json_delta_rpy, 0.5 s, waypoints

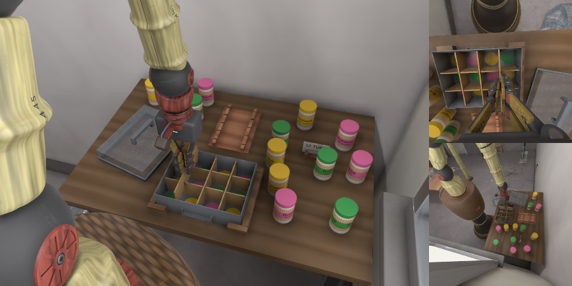R 427 197 82, 0 0 -100, -36 93 0, 2. Base. Camera 46 -237 766, 52 45 -72, 63 -78 -4

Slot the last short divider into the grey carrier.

{"arm": {"position": {"x": 0.3, "y": -0.2, "z": -29.3}, "grip": 0.00}, "base": {"forward": 0.2, "left": 0.1, "turn_left": 0.0}}
